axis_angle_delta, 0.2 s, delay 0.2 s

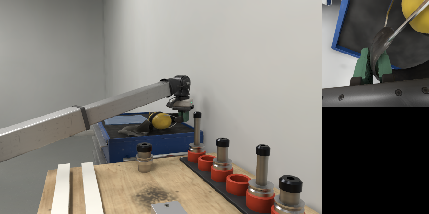R 1173 483 125, 11 4 -99, -64 77 -4, 12. Camera 652 -731 369, 31 94 -14, 95 -31 0

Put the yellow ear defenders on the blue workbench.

position: -0.9 -0.6 3.9; rotation: -0.29 0.96 -0.04 1.2; gripper: 0.0
